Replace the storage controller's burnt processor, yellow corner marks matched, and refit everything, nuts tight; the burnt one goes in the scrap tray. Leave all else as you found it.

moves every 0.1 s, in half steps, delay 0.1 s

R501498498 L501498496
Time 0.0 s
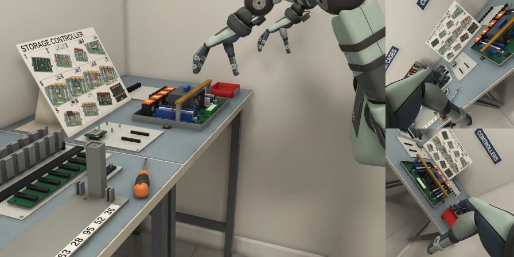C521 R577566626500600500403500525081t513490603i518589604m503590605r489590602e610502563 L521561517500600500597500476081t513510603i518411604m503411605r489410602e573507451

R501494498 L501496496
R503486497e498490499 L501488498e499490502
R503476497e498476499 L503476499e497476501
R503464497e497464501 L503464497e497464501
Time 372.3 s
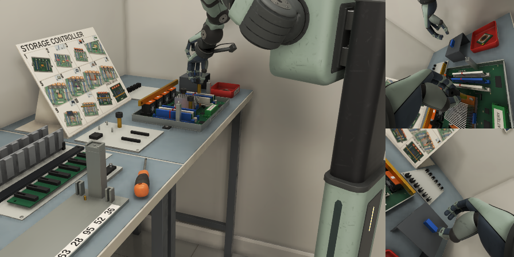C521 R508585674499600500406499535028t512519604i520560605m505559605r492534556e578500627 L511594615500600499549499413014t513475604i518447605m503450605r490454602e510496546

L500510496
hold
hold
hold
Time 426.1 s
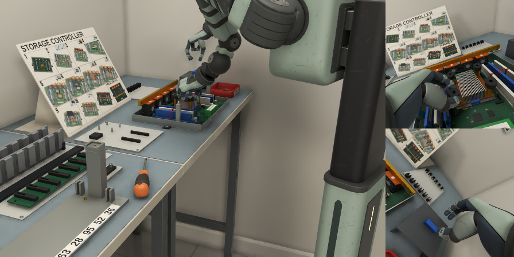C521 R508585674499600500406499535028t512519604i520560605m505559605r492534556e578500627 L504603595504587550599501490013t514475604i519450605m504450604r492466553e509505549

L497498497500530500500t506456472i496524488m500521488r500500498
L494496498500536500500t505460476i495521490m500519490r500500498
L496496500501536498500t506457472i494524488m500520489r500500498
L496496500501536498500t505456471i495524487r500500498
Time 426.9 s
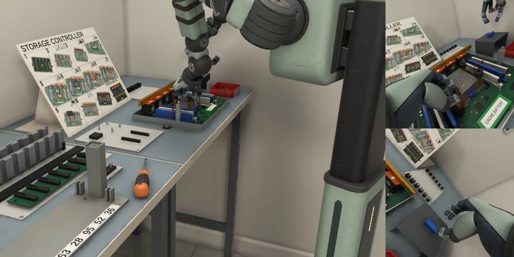C521 R508585674499600500406499535028t512519604i520560605m505559605r492534556e578500627 L503603595527587541583500444011t515475604i520450605m504453603r492466548e497499536

hold
Lr500499499
L500494500501500498500
hold
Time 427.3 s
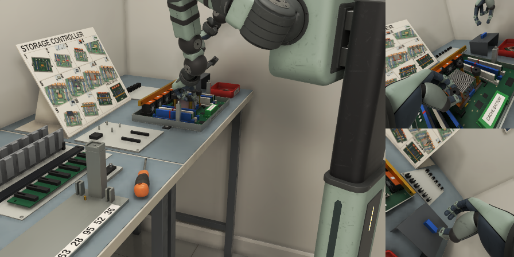C521 R508585674499600500406499535028t512519604i520560605m505559605r492534556e578500627 L503603595529587539579501439011t515475604i520450605m504453604r492465547e495499534

hold
Lt501463480i497519491m500513493r500499500
Lt500486496i499507498m500505498r500499500
Lt500501500i501500500m500500501r500501500
Li503500500m500499500r500501500
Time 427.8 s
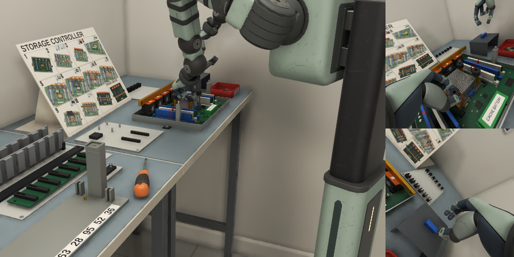C521 R507585674499600500406499535028t512519604i520560605m505559605r492534556e578500627 L503603595530587539579500439013t515476604i516449605m504452604r492464547e495499534

Li501499500
Lt500499499m500499499
Lt500501499i500497500m500497500
Lt500503499i500494500m501492500r500501502
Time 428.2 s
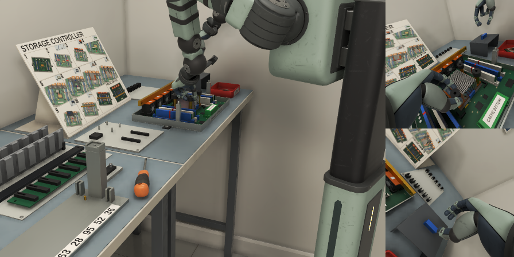C521 R507585674499600500406499535028t512519604i520560605m505559605r492534556e578500627 L503603596530587539579500439018t515479605i520448605m504450604r492465547e495499534

Lt499506500i500490500m501487501r500501504
Lt498505500r500501505
Lm501494501r500501505
Lt499500501r500500505
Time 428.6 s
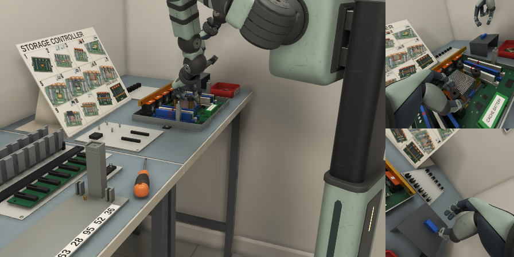C521 R508585674499600500406499535028t512519604i520560605m505559605r492534556e578500627 L503603596530587539579500439033t514484604i520439606m505438605r492466551e495498534

Lt499500500
L501500496500492500500t500499500
L501500496500480500500
L504500495500466500500
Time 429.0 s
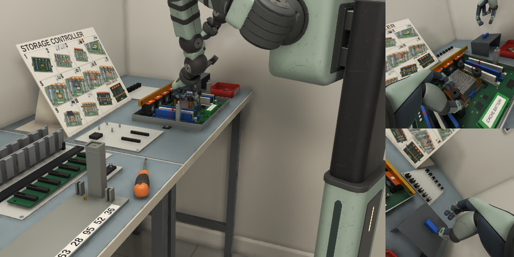C521 R507585674499600500406499535028t512519604i520560605m505559605r492534556e578500627 L503603595528587540582500442034t513484604i520438606m505438605r492466555e495499534

L507502494500454500500
L506500496500448500500
L505498498500448500500
L503498497499460502500
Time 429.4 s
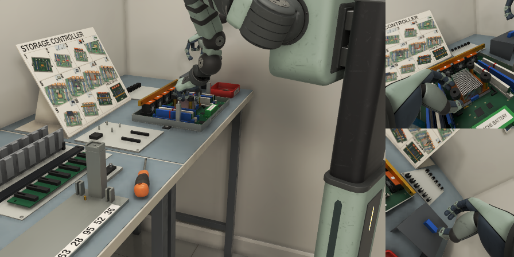C521 R508585674499600500406499535028t512519604i520560605m505559605r492534556e578500627 L504603595514587548596500473034t513484604i520438606m505438605r492466555e502501542

L504500495499472502500
hold
L500498496500496500500
hold
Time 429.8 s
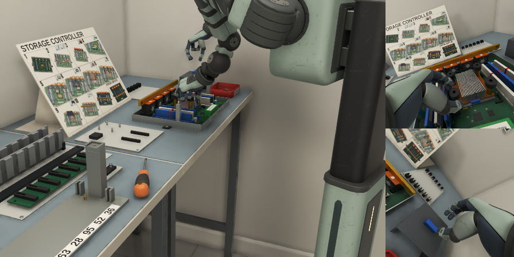C521 R508585674499600500406499535028t512519604i520560605m505559605r492534556e578500627 L504603595505587549599501490034t513484604i520438606m505438605r492466555e508505548

hold
L501500498502500501500t500499500i500502500m500502500
L501502498t500496500i500506500m500505500
hold
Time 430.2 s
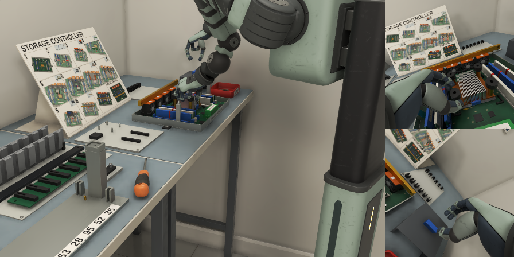C521 R508585674499600500406499535028t512519604i520560605m505559605r492534556e578500627 L503603595504587550599501490033t513484604i520439606m505439605r492466555e508505549

Lt500496500i500506500m500505500
Lt500496500i500506500m500505500
Li500506500m500505500
Lt500501500i500506500m500505500
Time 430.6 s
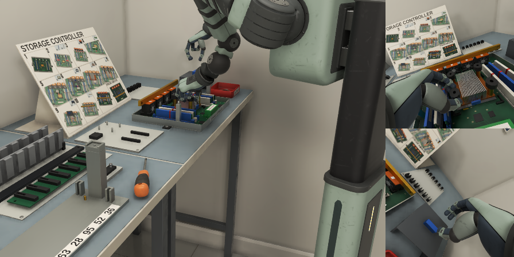C521 R508585674499600500406499535028t512519604i520560605m505559605r492534556e578500627 L503603595504587550599501490022t513480604i520446606m505445605r492466555e508505549

Li500506500m500505500
Lm500505500
Li500501499m500505500
Lm500505500
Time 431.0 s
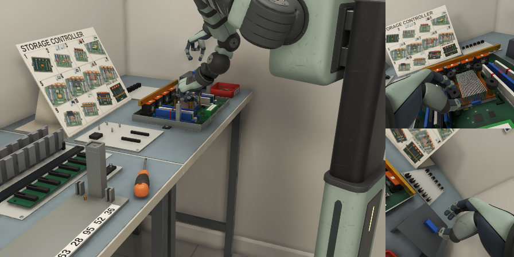C521 R507585674499600500406499535028t512519604i520560605m505559605r492534556e578500627 L503603595504587550599501490018t513481604i520451606m505450606r492466555e508505549

Lt500489498i499507498m500504498
Lt502472491i497516495m499512493r500500498
L503498497500502500500t505459479i495523489m498519487
L501498498500516500500t505465483i495520490m498517489r500500497
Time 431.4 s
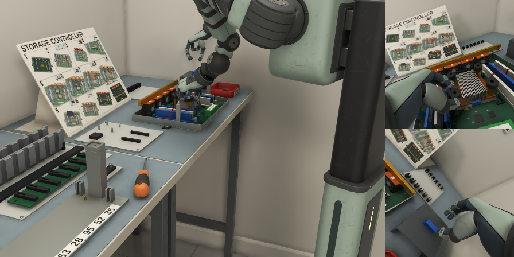C521 R508585674499600500406499535028t512519604i520560605m505559605r492534556e578500627 L503603595504587550599501490013t512478604i521452606m506452605r492466554e508505549

L498498499500530500500i495521490
L498498499502536501500t505467484m499516491r500500498
L498498499502536501500t505464482i494522489m498516491r500500498
L500496500500536500500t505460478i494525487m499517490r500500498
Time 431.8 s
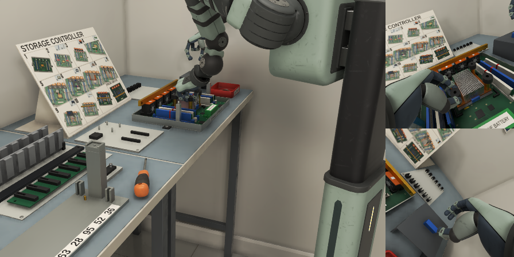C521 R507585674499600500406499535028t512519604i520560605m505559605r492534556e578500627 L503603595515587548595501469012t514477604i520452606m504454604r492466552e503503543

L500496500500538500500t505456473i494527484m500517489r500500498
L499496502501538498500r500500498
L500496500501536498500m499516490r500500498
L502494501502524501500r500499498
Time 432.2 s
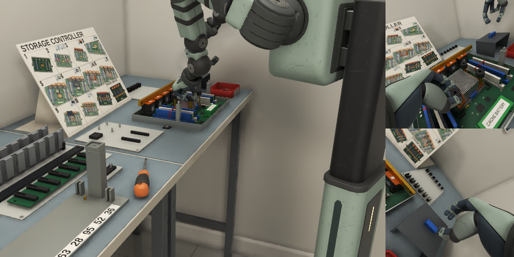C521 R507585674499600500406499535028t512519604i520560605m505559605r492534556e578500627 L503603595527587542583500445011t515478604i520452606m504456603r492466549e496500536

hold
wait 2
Lt500474491i497514494m499508496
Lt500501500i500501500m500501500
Li500499500m500499500
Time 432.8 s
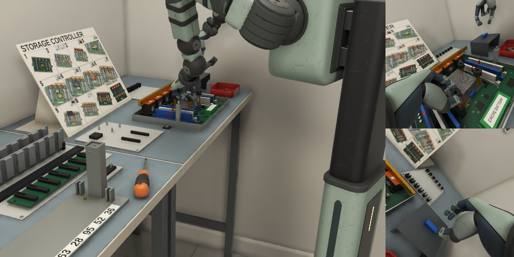C521 R507585674499600500406499535028t512519604i520560605m505559605r492534556e578499627 L503603595529587540579501439012t515478604i520452606m505455604r492465548e494499534

hold
Lt500499499i500499499m500499499
Lt500500499
Lt500504499i500496499m500496499r500500501
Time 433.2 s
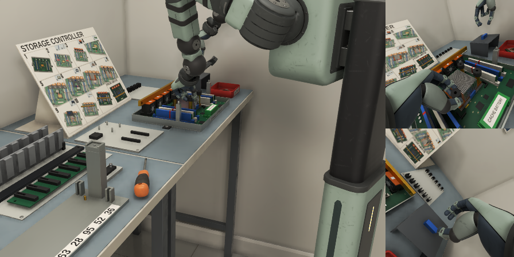C521 R507585674499600500406499535028t512519604i520560605m505559605r492534556e578499627 L503603595530587540579501439017t515480604i520449606m505453604r492465548e494499534

Lt499505500i500490499m501489500r500501504
Lt498506500i499486499m501483500r500501505
Lt498503501i500490500r500501505
Lt499500501i500496501m500493501r500500504
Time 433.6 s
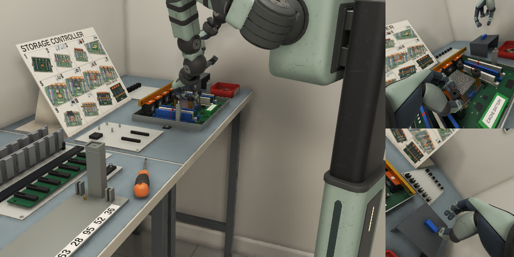C521 R508585674499600500406499535028t512519604i520560605m505559605r492534556e578499627 L503603596530587540579501439033t514485604i520439605m505440604r492466552e494499534

Lm500499501
L500500496500496500500i500501500
L500500496500488500500t499499500r500500501
L501502496498474499500m499500501
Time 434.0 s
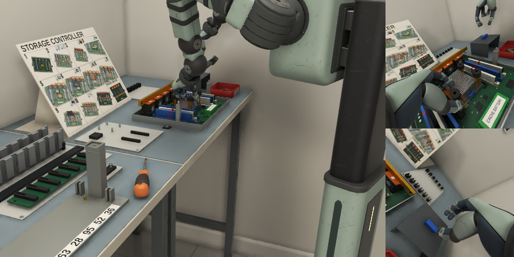C521 R508585674499600500406499535028t512519604i520560605m505559605r492534556e578500627 L503603595529587541581501441035t513485605i520437605m506437605r492466555e495499534

L504502495498458499500
L507502494498450499500m499499501
L507500494500448500500
L506498496502452501500m500500499
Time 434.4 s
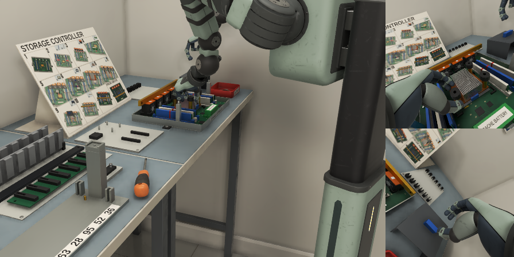C521 R508585674499600500406499535028t512519604i520560605m505559605r492534556e578500627 L503603595516587547595500468035t512485605i520437605m505437606r492466555e500501540

L503498497502464501500
L501500496500480500500
hold
hold
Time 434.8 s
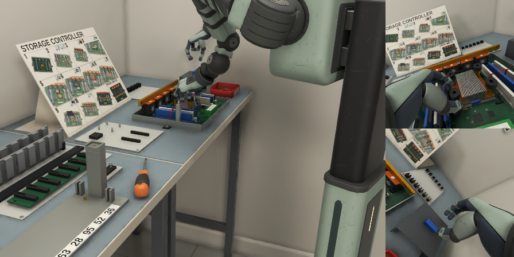C521 R508585674499600500406499535028t512519604i520560605m505559605r492534556e578500627 L503603595505586550599501490035t512485605i520437605m505437605r492466555e507506548

hold
hold
L503498499499500502500t500496500i500503500m501503500
Lt500494500i500504500m501504500
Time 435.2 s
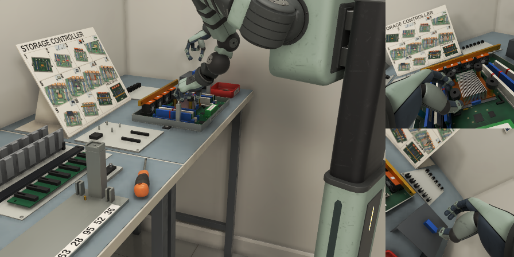C521 R508585674499600500406499535028t512519604i520560605m505559605r492534556e578500627 L503603595504586550599501490034t512484605i520437605m505437605r492466555e507506548

Li500504500m500504500
L501498496t500495500i500504500m500504500
Lt500495500i500504500m500504500
Lt500500499i500504500m500504500
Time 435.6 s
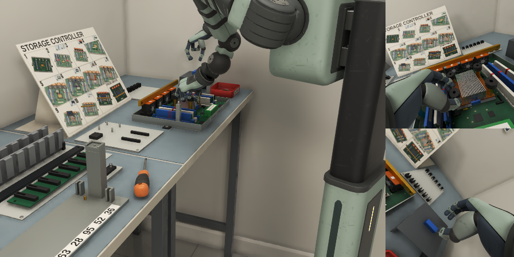C521 R508585674499600500406499535028t512519604i520560605m505559605r492534556e578500627 L504603595504587550599501490024t513479605i520442605m505442605r492466555e508506549

Li500504500m500504500
Li500504500m500504500
Li500504500m500504500
Lt500501500i500504500m500504500
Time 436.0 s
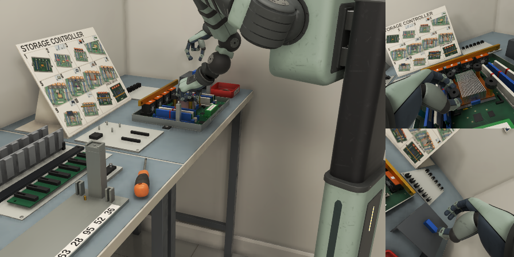C521 R508585674499600500406499535028t512519604i520560605m505559605r492534556e578500627 L504603595504587550599501490020t512479604i520447605m505447605r492466555e508506549

Li500505500m500504500
Li500502500m500501500
Lt502483496i499507497m499507497r500500499
L501498496498502499500t504468488i497514493m499514492r500500497
L501500496498514499500t505459479i496520490m499519488
L499498497500528500500i496520490m499519488
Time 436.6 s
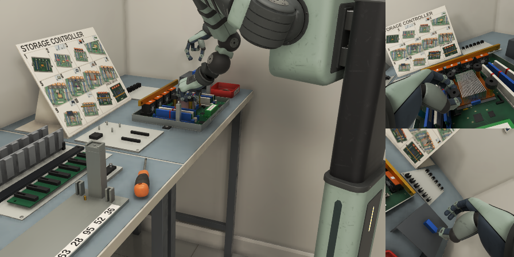C521 R508585674499600500406499535028t512519604i520560605m505559605r492534556e578500627 L504603595504587549599501489014t513477604i520450605m505450605r492466554e507506548

L497498497500536500500t505460477i496521489m499520488r500500498
L497498497501538498500t505459475i495522489m499520488r500500498
L497496497503538499500t503459474r500500498
L498496499502538501500m499518490r500500498
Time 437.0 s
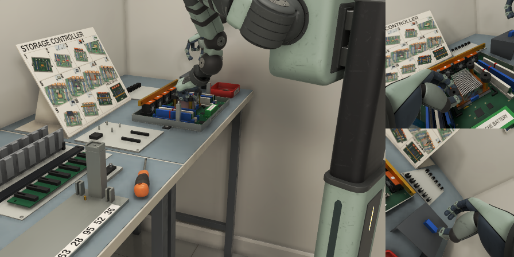C521 R508585674499600500406499535028t512519604i520560605m505559605r492534556e578500627 L503603595516587546594501466012t516476604i520451604m504452603r492466551e500502541

L498494499500538500500i495521489m499517491r500500498
L498492499500536500500
L498492499502522501500t500458474r500499498
L499494497503508499500
